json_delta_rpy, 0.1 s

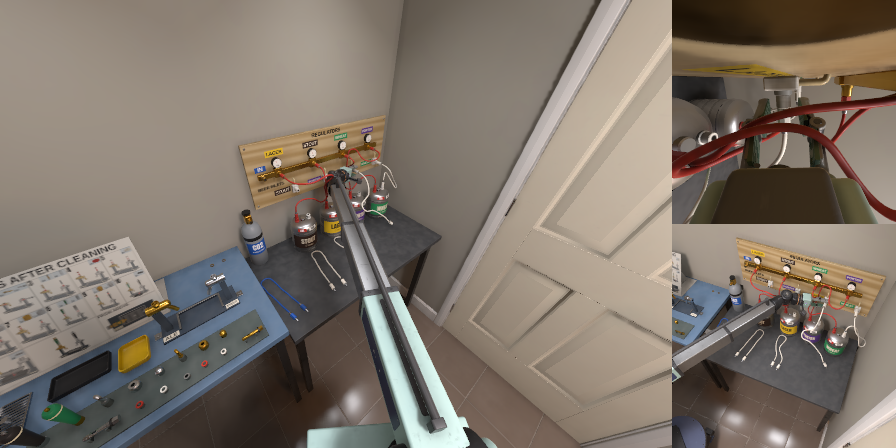R 1213 -12 318, 81 -56 -19, 11 -17 98, 36. Head -4 38. Camera 41 164 865, 78 -5 -62, -6 -100 0

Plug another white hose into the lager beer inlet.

{"arm": {"position": {"x": -2.9, "y": 2.2, "z": 1.0}, "grip": 0.38}}
